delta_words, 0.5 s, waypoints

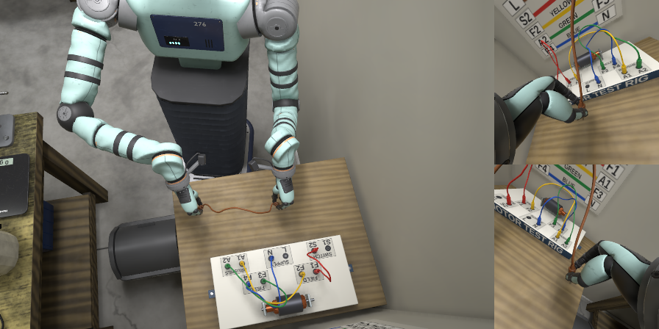R -120 1019 243, 25 97 5, 15 1 -99, 1, tips 13 31 104, 13 50 106, 6 37 54. L 106 1018 255, -22 97 -13, -49 0 87, 1, tips 13 -30 105, 13 -50 106, 5 -38 54. Base. Camera 2032, 2 94 35, 100 -2 0

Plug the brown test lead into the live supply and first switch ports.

R left 2 close 1t501509497i501491497m500500500 L up 1 tipright 1 close 1t501493498i501508498m500500500 B546514580
